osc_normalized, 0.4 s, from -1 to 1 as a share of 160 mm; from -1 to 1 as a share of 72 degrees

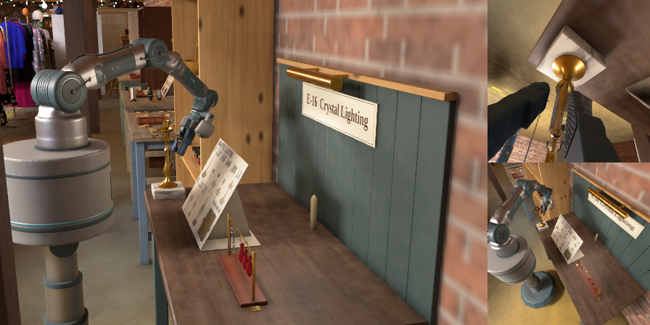R 543 313 172, -52 -11 -85, 17 -99 2, 26. Base. Camera -264 -1781 681, 45 86 -24, 89 -46 0

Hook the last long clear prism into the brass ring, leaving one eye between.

[0.002, -0.020, 0.004, 0.000, 0.000, 0.000, 0.43, 0.000, 0.000, 0.000]
